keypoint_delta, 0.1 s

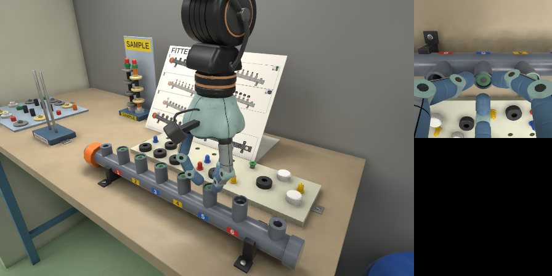R 9 247 358, -2 100 -1, -42 0 91, 23, tips 0 -20 146, 17 9 146, -16 9 147. Base. Camera 353, 0 43 90, 100 -1 0

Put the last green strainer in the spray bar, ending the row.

R500500500502500496498500504t500499500i501501500m499501500 B500500500
